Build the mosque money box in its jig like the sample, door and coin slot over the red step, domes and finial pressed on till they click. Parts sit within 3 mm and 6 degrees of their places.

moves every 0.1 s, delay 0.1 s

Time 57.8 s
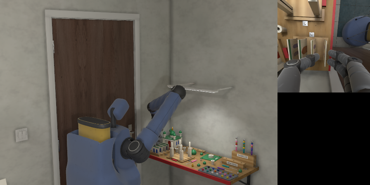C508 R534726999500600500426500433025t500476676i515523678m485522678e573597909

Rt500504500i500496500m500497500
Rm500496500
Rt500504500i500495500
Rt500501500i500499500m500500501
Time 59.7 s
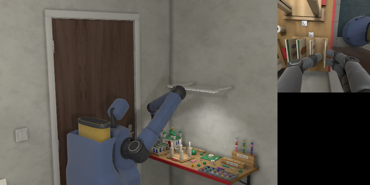C508 R533727999500600500426500432012t500482676i515517678m485516678e573597909

R498506497
R499505498
R499503500
hold
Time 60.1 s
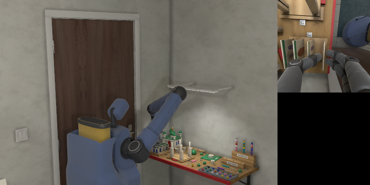C508 R533730999500600500427500432012t500482676i515517678m485516678e574599910

R498499500
hold
hold
R499500500t500504500i500496500m500495500
R499501500i500495500m500494500
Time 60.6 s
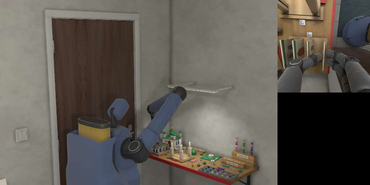C508 R533730999500600500427500432012t500482676i515517678m485516678e574599910

Rt500505500i500495500m500494500
Rt500505500i500495500m500494499
Rt500504500i500495500
Rt500499500i500495500m500499500
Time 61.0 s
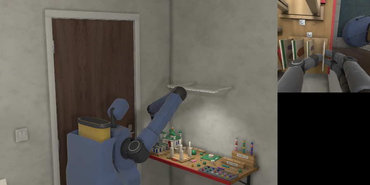C508 R533731999500600500427500432002t500487677i515512678m485510679e575599910

Rt500505498i500497498m500495498
Rt500511495i500494496m500491496
R499497500t500516493i500492496m500488495
R499493500t500514493i500491496
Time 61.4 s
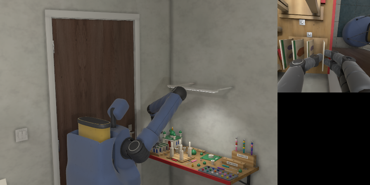C508 R533731999500600500427500432000t500488676i515509678m485509678e575599910

R499486500i500490496m500488495
R498482500t500513494e495491495
R498482500
R498487500
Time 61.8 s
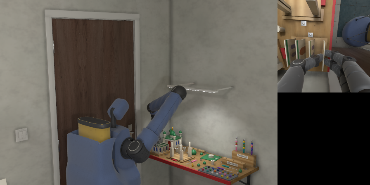C508 R533725999500600500427500432000t500489676i515510677m485509678e573595908

R499493500
R499497500
hold
hold
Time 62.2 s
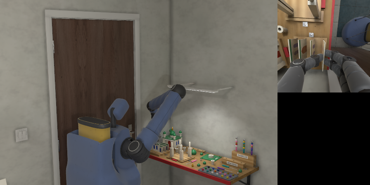C508 R533723999500600500427500432000t500489676i515509677m485509678e572595907

R503495498500497500500
R509491496500493500500
R520487493500487500500
R529486490499482501500
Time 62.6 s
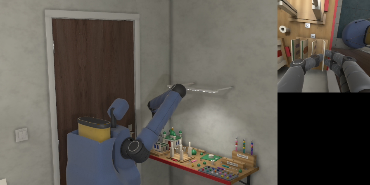C508 R536721999500600500432500427000t500489676i515510677m485509678e573593905

R535484489499478501500e501487481
R538483489498476500500
R539482489498473500500
R542482489498471500500
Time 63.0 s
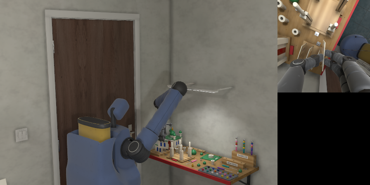C508 R552714998499600498459497409000t500489676i515509677m485509678e573588897

R543482489499470500500e506496485
R542482489499470500500e518507488
R542485487498470499500e522511490
R539489486498469499500e518510491
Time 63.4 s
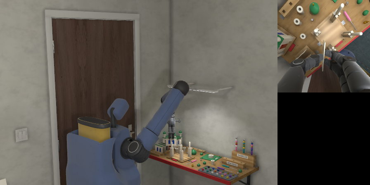C508 R570707993500600496502496400000t500489676i515509677m485509678e576585889

R535494483498468498500e515508490
R533497480498468498500e518509487
R529500474498470498500e516505481
R525504470498473499500e517504477
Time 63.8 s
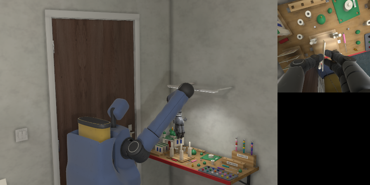C508 R586705985504600494546493412000t500489676i515509677m485509678e584589882

R517504473499479499500e518507478
R510503480499486499500e515507484
R503501489499493499500
hold
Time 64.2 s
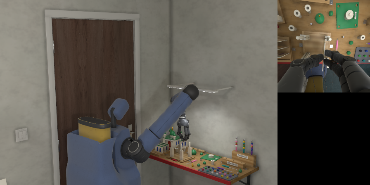C508 R593707974506600494568492428000t500489676i515510677m485509678e591591873

hold
hold
R500499499
R501499497500500501500
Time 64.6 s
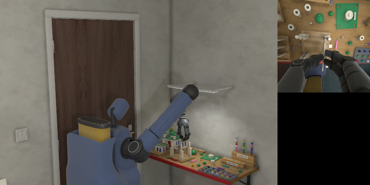C508 R593707974507600494569491428000t500489676i515509677m485509678e591590872

R503499496
R504500495500500501500
R504500495
R504500495
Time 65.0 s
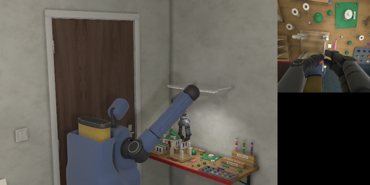C508 R595708972505600494569492428000t500489676i515510677m485509678e592591870

R503499496
R501499497
R500499498
R499500499
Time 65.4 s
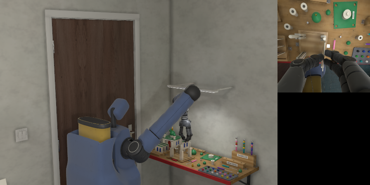C508 R597708971505600494569492428000t500489676i515510677m485509678e593591869

R499502500
R498503500
R498504500
R498503500
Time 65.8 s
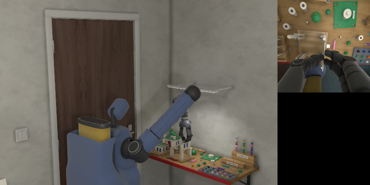C508 R597709971505600494569492428000t500489676i515509677m485509678e594592869

R499501500
hold
hold
R498499500
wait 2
R499507500
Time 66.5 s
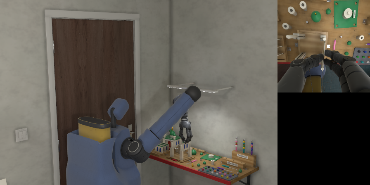C508 R597710971505600494569492428000t500489676i515510677m485509678e594592869

R499516500
R499524500
R498526500
R498526500e516521505
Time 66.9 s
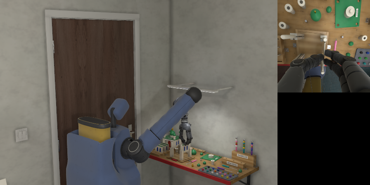C508 R597717971505600494569492428000t500489676i515509677m485509678e597596871

R498524500e520527504
R498518500e517522503
R498511500
R498504500501500499500
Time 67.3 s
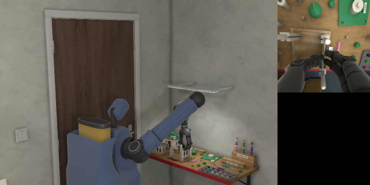C508 R597727971505600494569492428000t500489676i515510677m485509678e603604873

hold
hold
R499499500
Rt500510495i500493497m500491496
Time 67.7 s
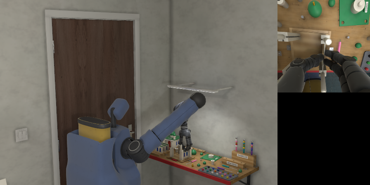C508 R597729971506600495569492428000t500489676i515510678m485509678e604605872

Rt500503499i500498499m500497499
R499498500t500499500i500501500m500501500
R499497500t500498500i500502500m500502500
R499495500t500497500i500503500m500503500
R497490501500501500500t500496500i500504500m500504500
R495484503500503500500t500496500i500504500m500506500
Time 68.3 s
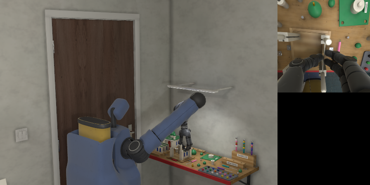C508 R597728971506600495569492428003t500486676i515512678m485511678e604605872

R490476506500508500500m500504500
R485471509500513501500i500502500
R481468512500516500500
R477467516500519500500
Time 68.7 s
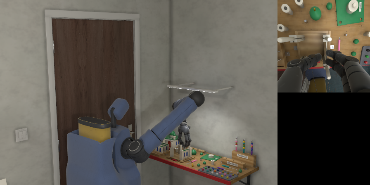C508 R593719973504600495560493421011t500483676i515516678m485516678e601602873

R472474520501523500500e488494517
R467484524501525501500e483492521
R464494528501527501500e481494526
R461499530501529500500e487503529
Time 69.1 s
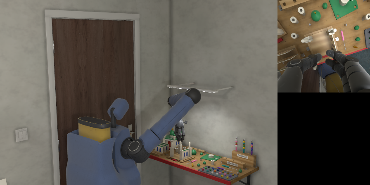C508 R582709981502600495532494405011t500483676i515516678m485516678e595597879

R462504529502529500500e495512529
R465508527502528500500
R467512524502529500500
R467517523502530500500
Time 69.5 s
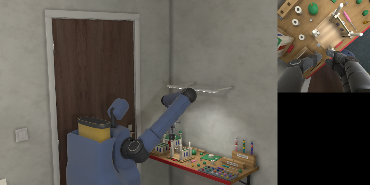C508 R567710994500600496491496401011t500482676i515516678m485516678e590600891

R468520523502530500500e499521528
R468521523502529499500e489510527
R468519522501526499500e486508527
R468517520501523499500e490513527
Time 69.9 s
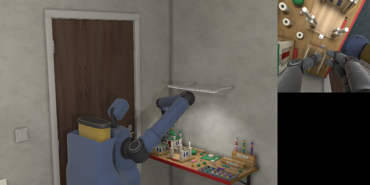C508 R554719999500600498449498414011t500482676i515516678m485516678e588606903

R473516517501518500500e495517523
R480515512501513500500
R489514506501507500500
R495514502
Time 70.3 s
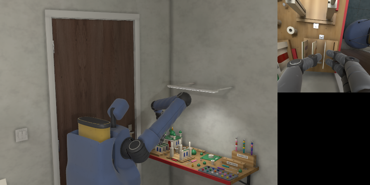C508 R543726999500600499428499431011t500482676i515516678m485516678e584611913

R499509500
hold
hold
hold
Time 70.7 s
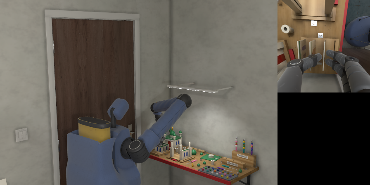C508 R542731999500600500426500432011t500482676i515516678m485516678e585614915

R498500500t500504500i500496500m500494500
R498501500500499500500
Rt500504500i500496500
Rt500504500i500495500m500494499
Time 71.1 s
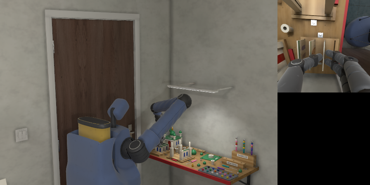C508 R542731999500600500427500432004t500486676i515513678m485512678e585615915

Rt500504500
Rt500499500i500495500m500499500
Rt500503499i500499499m500497499
Rt500508496i500495497m500493497
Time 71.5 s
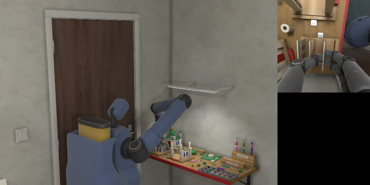C508 R542731999500600500427500432001t500486677i515510678m485510679e585615915

R499497500t500514494i500492496m500489495
R499493500t500514493i500490496m500488495
R499486500
R499482500t500513494
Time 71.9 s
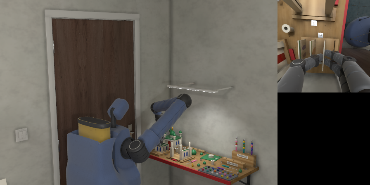C508 R542729999500600500427500432000t500489676i515509677m485509678e585614915

R499482500
R499486500
R498492500
hold
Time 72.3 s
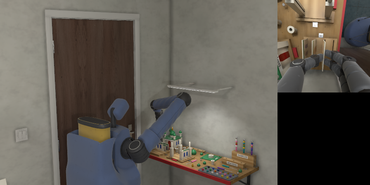C508 R542723999500600500427500432000t500489676i515509678m485509678e584611913

hold
R499499500
R500498500
R503495498
R507493494
